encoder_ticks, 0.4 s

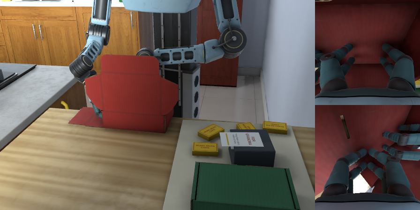R joints 0 12 -22 92 49 -65 -84, 408 -29 29, 15 66 -74, -17 75 64, 3, tips 18 -9 131, 19 10 131, -19 7 130, -19 -9 131. L joints 24 28 -68 103 21 -85 -13, 369 83 22, 20 4 -98, -20 98 0, 63, tips 19 40 132, 19 -40 131, -19 -40 131, -19 39 131. Torso joints 866. Base. Camera 1336 633 616, -80 -41 -44, -44 90 -3
2045,2189,1793,3094,2607,1310,1094,3,18,-9,131,19,10,131,-19,7,130,-19,-9,131,2321,2364,1277,3221,2290,1085,1902,63,19,40,132,19,-40,131,-19,-40,131,-19,39,131,866,0,0,2048

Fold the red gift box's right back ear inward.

2059,2158,1770,3074,2577,1334,1112,3,18,-9,131,19,10,131,-19,11,132,-19,-9,131,2314,2365,1271,3211,2278,1105,1906,66,19,38,132,19,-44,131,-19,-40,131,-19,41,131,866,0,0,2048
